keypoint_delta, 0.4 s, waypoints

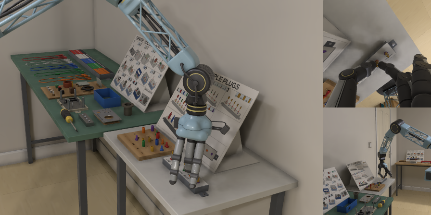R 113 621 1125, -2 100 -6, -32 -7 -95, 4, tips 0 -15 176, 30 106 172, 0 13 178, -30 96 176. Camera 676, 1 36 93, 100 -3 0

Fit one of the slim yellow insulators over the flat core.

R500505500499500496502501504t500507497i500502499m500488495r500500500
